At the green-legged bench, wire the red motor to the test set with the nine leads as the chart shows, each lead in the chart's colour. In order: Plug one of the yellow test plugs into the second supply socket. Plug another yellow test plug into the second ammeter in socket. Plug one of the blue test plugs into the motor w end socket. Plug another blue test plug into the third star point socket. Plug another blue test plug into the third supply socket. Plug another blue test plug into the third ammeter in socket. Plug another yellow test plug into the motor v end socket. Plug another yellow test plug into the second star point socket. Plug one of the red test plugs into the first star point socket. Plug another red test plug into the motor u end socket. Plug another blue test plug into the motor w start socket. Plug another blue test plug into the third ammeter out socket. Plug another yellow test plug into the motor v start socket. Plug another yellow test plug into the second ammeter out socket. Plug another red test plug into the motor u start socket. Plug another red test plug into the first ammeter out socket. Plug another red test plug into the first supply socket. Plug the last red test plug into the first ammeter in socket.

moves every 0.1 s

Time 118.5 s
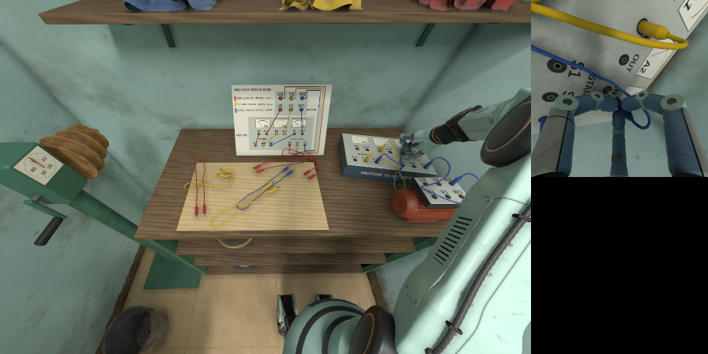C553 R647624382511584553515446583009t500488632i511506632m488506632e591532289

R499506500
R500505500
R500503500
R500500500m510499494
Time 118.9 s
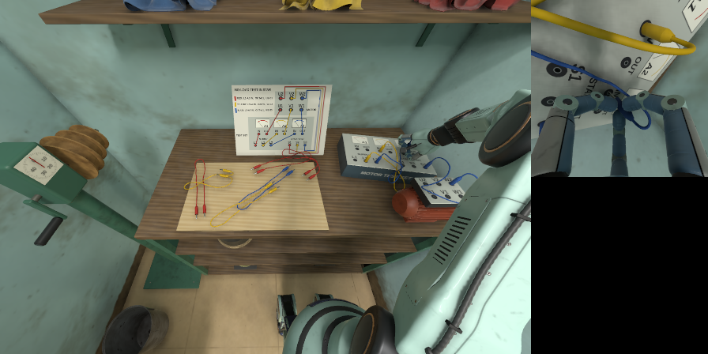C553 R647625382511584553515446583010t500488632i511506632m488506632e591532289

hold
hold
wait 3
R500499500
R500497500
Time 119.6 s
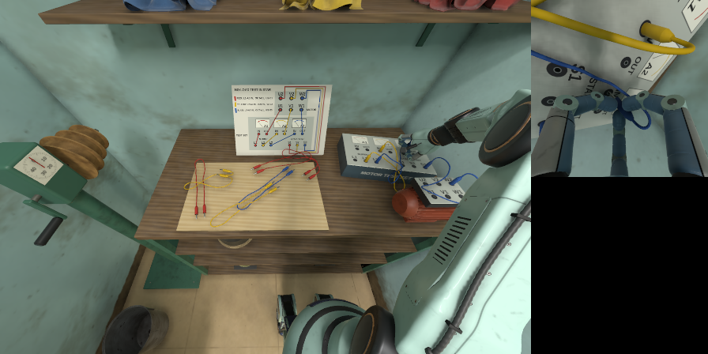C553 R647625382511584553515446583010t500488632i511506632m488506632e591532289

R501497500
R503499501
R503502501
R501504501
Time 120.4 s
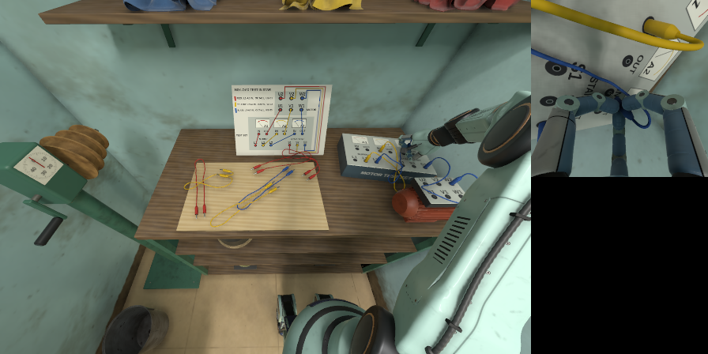C553 R648626382511584553515446583008t500491630i512506633m489506633e592533289

hold
hold
R500500499t500504498i488494491m512494491
R499500497t500505497i487494490m513494490
R499500496
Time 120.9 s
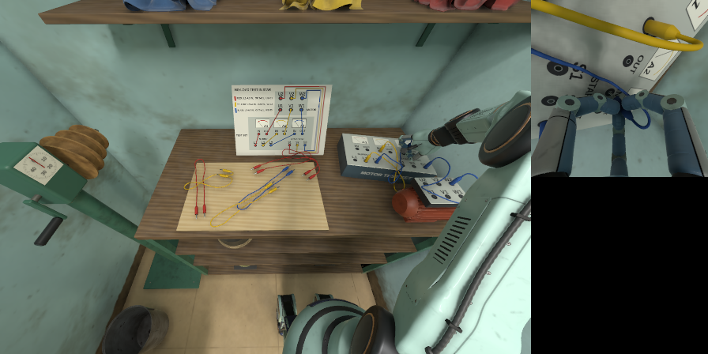C553 R648626382511584553515446583007t500492629i512505633m489505633e591533289

R499501495t500505498i486493490m513494490
R499503496
R499505498
R500506499
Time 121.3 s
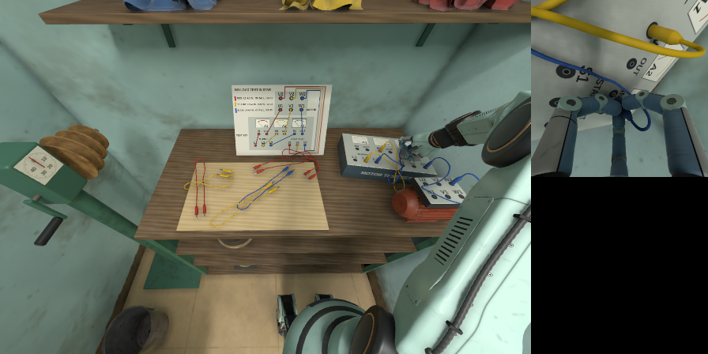C553 R647626380512584553515445582006t500494628i512505633m488506633e591532288

R500508500
R500509500
R500506500
hold
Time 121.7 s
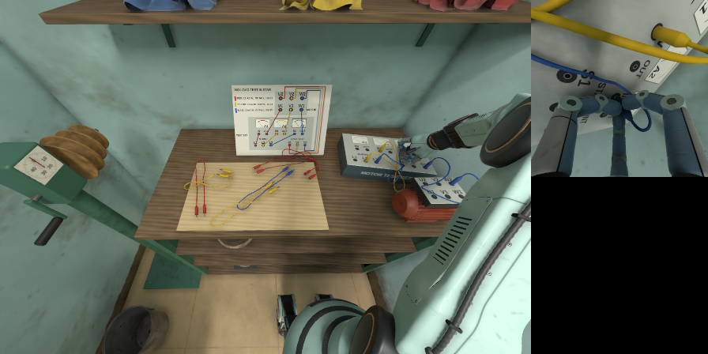C553 R648628380512584553515445582006t500494628i512506633m488506633e592532289

R500505500
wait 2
Rt500501499i492496495m507496495
R500503500t500499500i499500500m501500500
R500501501495500501500t500498500i502501500m498501500
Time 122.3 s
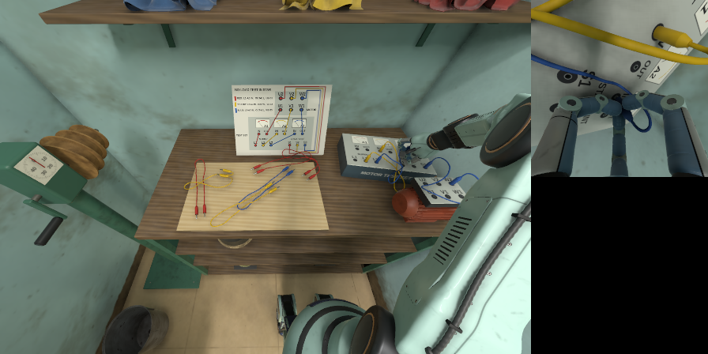C553 R648628380512584553515445582006t500494628i512506633m488506633e592532289

R500498502491500502500t500495501i504502500m496502500
R500496504487500503500t500492502i506504500m495504500
R500496504483500504500t500492503i504503500m496504500
R501496504481500504500t500493503i501502500m498502500
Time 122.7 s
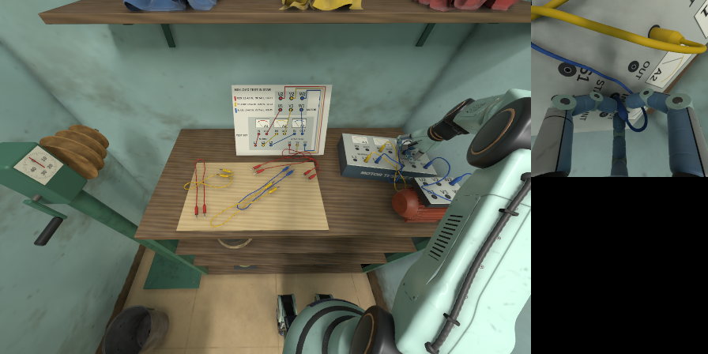C553 R647627381508591540517459590017t500488629i517508633m484509633e593538293

R501496504482500504500
R501498502489500502500m501500500
R501500500496500501500t500499501
Rt500499501i499500500
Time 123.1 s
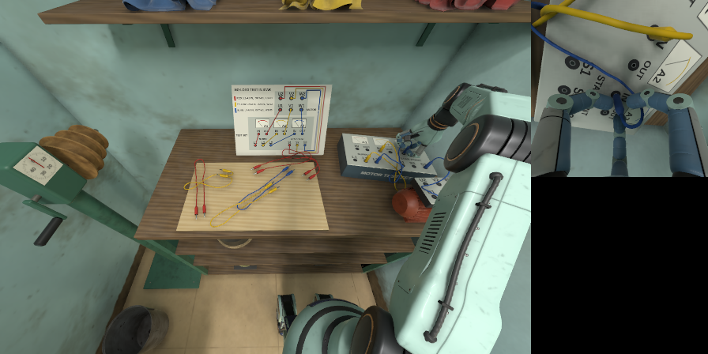C553 R647626381504598520518480596022t500482632i517509633m484510633e596548299

R500500500
Rt500505500i495498500m504497500
Ri495497500
Rt500505500i495497500m505497500
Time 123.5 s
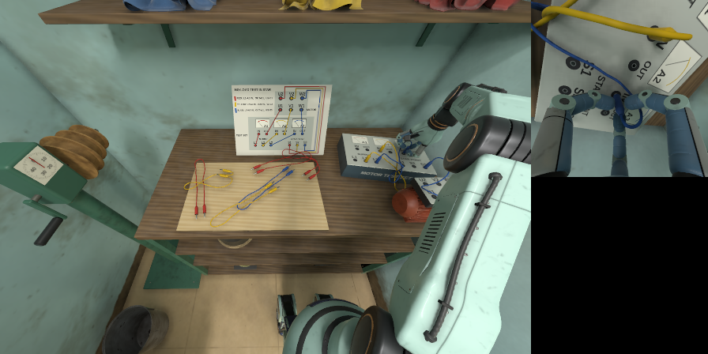C553 R647626381503598520518480596015t500485633i513508633m486508633e596548299

Rt500504500i495497500m505497500
Rt500504500i495497500m505497500
Rt500502498i496498497m504497497
Rt500509494i488493490m512493490
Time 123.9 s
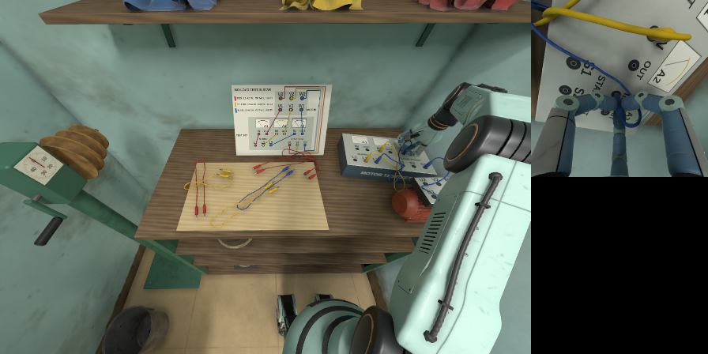C553 R647626381503598520518480596009t500488633i510506634m489506634e596548299

Rt500514489i481489483m519489483
Rt500516489i480489482m520489482
R500502502
R500504503501501499500
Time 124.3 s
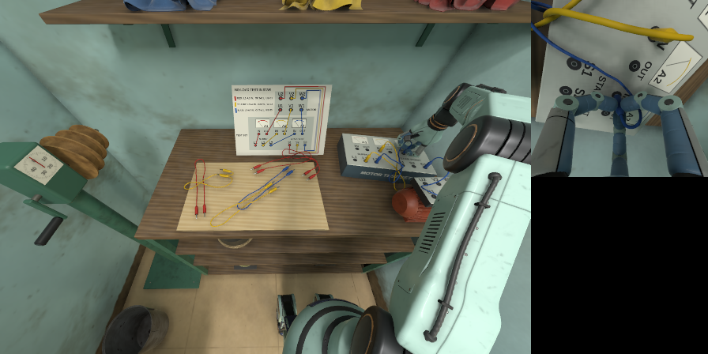C553 R647626381504598520518480596007t500488632i510505633m490506633e596548300

R500506503
R500508503501500500500
R501511503
R501512502
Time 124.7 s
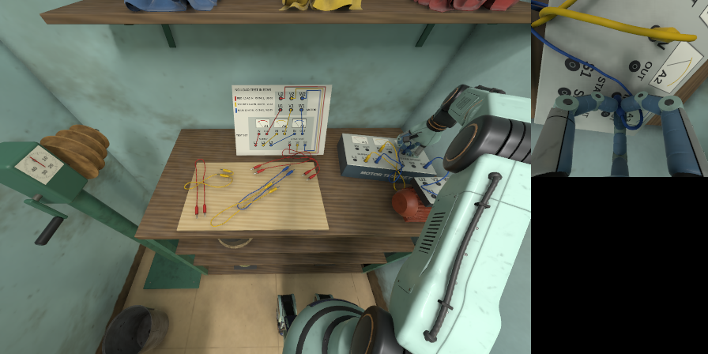C553 R648627382504598520519479596007t500489632i510506633m490507633e596548300

R500514503
R500512503
R500514503
R500517503
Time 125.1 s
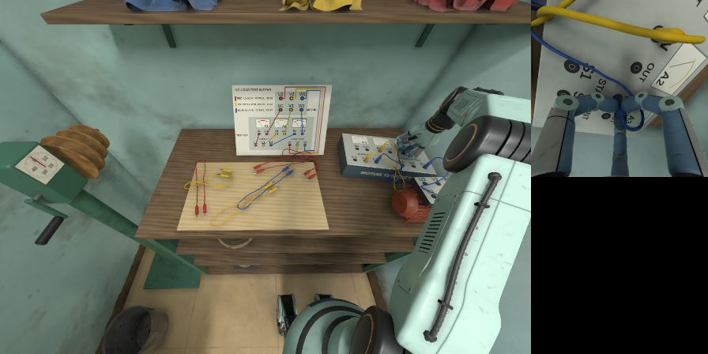C553 R648628382504598521519479596007t500489631i510506632m490507632e596548300

R500518503
R501501503
hold
hold
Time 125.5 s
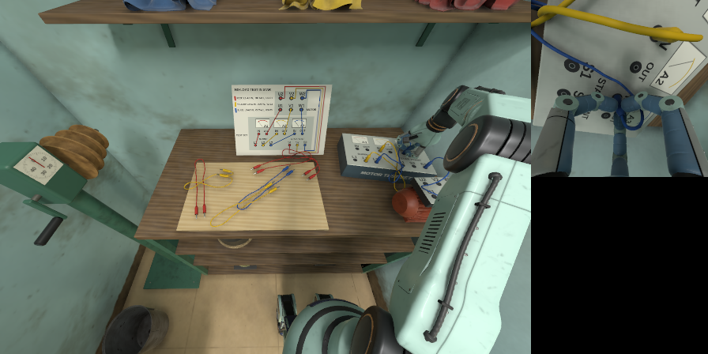C553 R648628381504598520519480596007t500489632i510506632m490507632e596548299

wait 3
R500504503t500514491i482489485m518489485
Rt500507495i489493491m511493491
R500503503t500498499i500500498m500499498
R500502502t500494501i505503500m495502500
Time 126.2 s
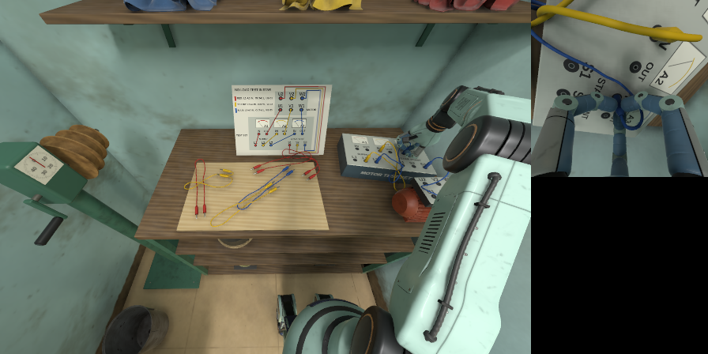C553 R648628382504598520519479596008t500487631i510505632m490506632e596548300

R498495499t500494502i506504501m494503501
R495486495500499500500i506504501m495503501
R488476491500496498500t500499500m498502500
R479471490499492497500i500501500
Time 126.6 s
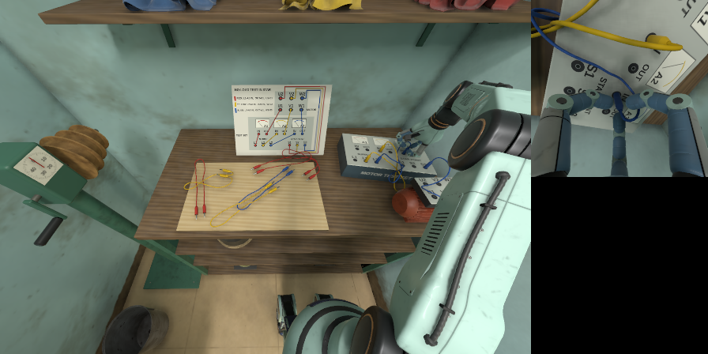C553 R645622379505598521516479596021t500482633i516509632m484509633e593542297

R464468491498487496500i499500500m501500500
R451469493498482495500
R444474495497479494500
R440479496496477494500
